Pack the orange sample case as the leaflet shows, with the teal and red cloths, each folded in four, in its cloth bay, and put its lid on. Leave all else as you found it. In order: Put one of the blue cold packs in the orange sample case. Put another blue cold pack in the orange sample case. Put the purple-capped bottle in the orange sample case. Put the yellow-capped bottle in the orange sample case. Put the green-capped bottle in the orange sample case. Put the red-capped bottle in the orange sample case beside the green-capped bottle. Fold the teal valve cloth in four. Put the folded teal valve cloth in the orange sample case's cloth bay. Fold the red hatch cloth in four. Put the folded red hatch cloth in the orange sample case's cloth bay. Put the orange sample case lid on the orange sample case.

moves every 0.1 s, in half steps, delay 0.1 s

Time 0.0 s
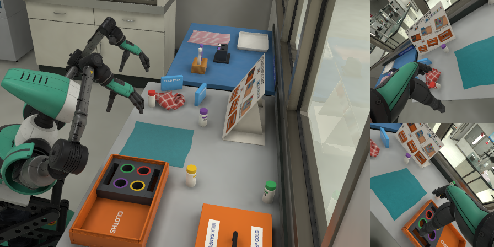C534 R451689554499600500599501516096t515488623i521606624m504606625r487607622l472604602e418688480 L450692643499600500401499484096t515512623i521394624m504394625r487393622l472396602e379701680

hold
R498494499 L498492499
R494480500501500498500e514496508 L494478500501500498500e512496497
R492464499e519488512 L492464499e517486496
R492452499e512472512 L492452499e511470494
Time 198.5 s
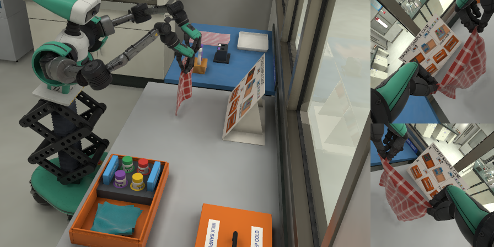C534 R506688641500600500598500519000t516540625i522551626m504547625r487547621l472549609e420673589 L514689691500600501413500549000t514461625i521449626m504449626r487453621l473451609e446667768

R465516505 L465516505
R451522508 L449522507
R437526510 L435526509e479506545
R428528511 L428528511
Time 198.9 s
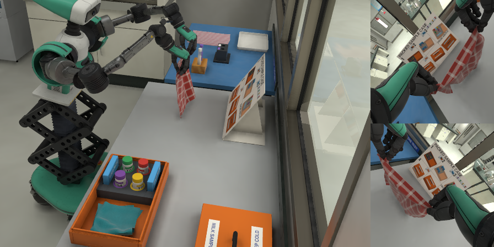C534 R498692642500600500598500519000t516540625i522551626m504547625r487547621l472549609e415676583 L506693692500600501413500548000t514461625i521449626m504449626r487453621l473451609e443669776

R424530511 L424528511
R424530511 L424530511499500502500
R425534512 L426534510
R428538511e463510469 L428538511
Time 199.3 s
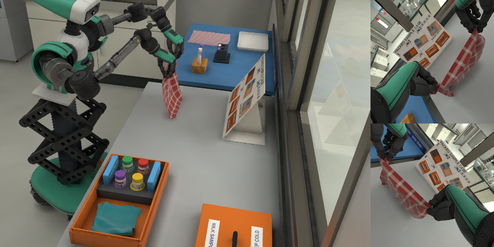C534 R484698644501600500598499519000t516540625i522551626m504547625r487547621l472549609e409679577 L492699694501600500412501548000t514461625i521450626m504449626r487453621l473451609e439671783

R433544511 L433544511e478512532
R435548509 L435550509e477508529
R440554509 L440552509e479516528
R444558509 L444558509e482518521
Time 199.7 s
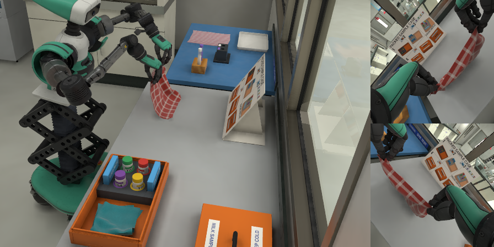C534 R468708647500600500598500519000t516540625i522551626m504547625r487547621l472549609e400683570 L475709697501600500412501548000t514461625i521450626m504449626r487453621l473451609e433675792

R449564509 L449564509
R454562506 L451562508
R456562505 L458560506
R465552505 L465552505
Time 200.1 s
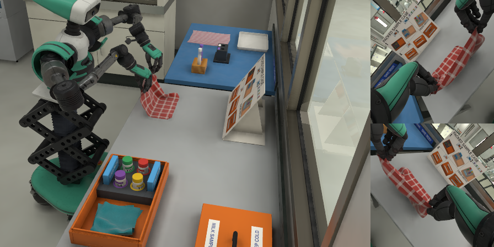C534 R457722649500600500598500519000t516540625i522551626m504547625r487547621l472549609e394687567 L464723699500600500412500548000t514461625i521450626m504449626r487453621l473451609e430680796

R477538503 L477538503
R486522503 L486522503
R493510501 L493510501
hold
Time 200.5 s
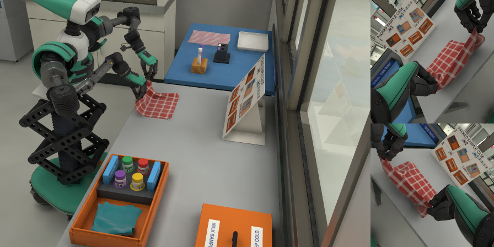C534 R452729649500600500598500519000t516540625i522551626m504547625r487547621l472549609e392689566 L460730699500600500412500548000t514461625i521450626m504449626r487453621l473451609e429682797

hold
hold
hold
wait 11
R507502499 L509502499
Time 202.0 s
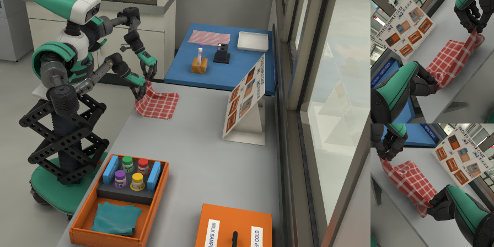C534 R452729649500600500598500519000t516540625i522551626m504547625r487547621l472549609e392689566 L460730699500600500412500548000t514461625i521450626m504449626r487453621l473451609e429682797

R519506497 L520506498
R537510494 L537510494
R553512492 L551512491
R563514490e521502511 L562514492
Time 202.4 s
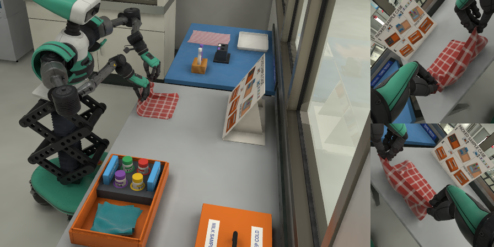C534 R459731648499600500598501519000t516540625i522551626m504547625r487547621l472549609e395691568 L467732698500600501412500548000t514461625i521450626m504449626r487453621l473451609e432683795

R566516489 L567516491
R565520491 L565522491e520502478
R563528490 L560528491
R559536490 L558536492
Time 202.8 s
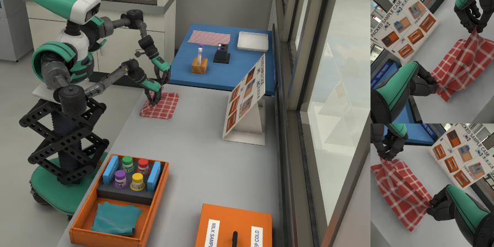C534 R473736646499600500598501519000t516540625i522551626m504547625r487547621l472549609e400692571 L481737696499600501412499548000t514461625i521450626m504449626r487453621l473451609e436684790

R551546491 L552544494
R540548493 L541548496
R528546495 L528548496
R516536498 L514538497
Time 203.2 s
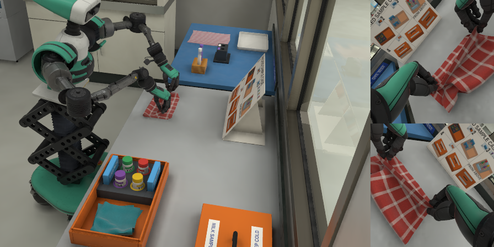C534 R482746644499600500598501519000t516540625i522551626m504547625r487547621l472549609e404696573 L490747695499600501413499548000t514461625i521450626m504449626r487453621l473451609e439688786

R504526500 L505524498
R501512498 L502512501
hold
R500500500
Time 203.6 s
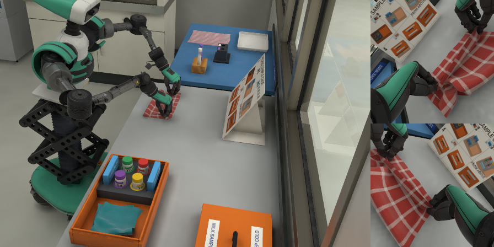C534 R483749644500600500598500519000t516540625i522551626m504547625r487547621l472549609e404698574 L491750694500600500412500548000t514461625i521450626m504449626r487453621l473451609e439690786

hold
L500500500
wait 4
Rt501514494i498492497m501498498r500503501l499503500 Lt502484494i500508497m500503498r500497501l499497501
Rt500502498i499503500m500508500r500510501l499508501 Lt502497497i500497499m500495499r500493500l499493501
Rt499492500i499510500m500515500r500514500l499514500 Lt501507499i500491500m500490500r499481502l499486501
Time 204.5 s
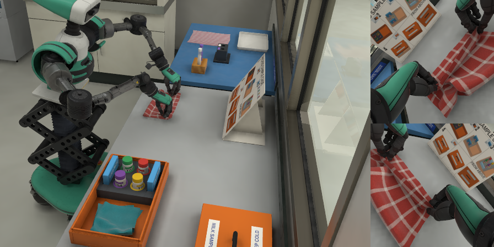C534 R483749644500600500598500519000t516540624i522551626m504548625r487549622l472550609e404698574 L491750694500600500412500548000t514461625i521450626m504449626r487452622l472449610e439690786

Rt499489500i499513499r501510500l501515500 Lt501510499i499487500m500489499r500486500l500486500
Rt499489501i500511499m500510500r501508500 Lt500511500i500487500m500489500r500490500l501490499
Rt500495500i500506500r500505500 Lt500505500i500493500m500495500
Ri500501500m500502500 Li500498499
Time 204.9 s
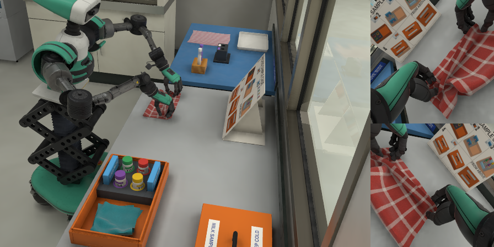C534 R483749644500600500598500519019t515530624i521564625m504563625r488562622l473566610e404698574 L491750694500600500412500548020t515471624i521436625m504436625r487436622l472434609e439690786

L500498500i500501500
R500488500 L500488500
R500474500 L497476501
R498452499 L497456501
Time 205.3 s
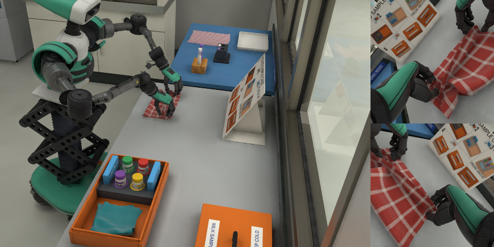C534 R483747644500600500598500519020t515529624i521564625m504564625r487565622l473567610e404697574 L491748694500600500413500548021t515471624i521436625m504435625r487435622l473433609e439689786

R497436501 L497438501
R499440502 L500438500
R499458502 L500456500
R500476500 L500478500
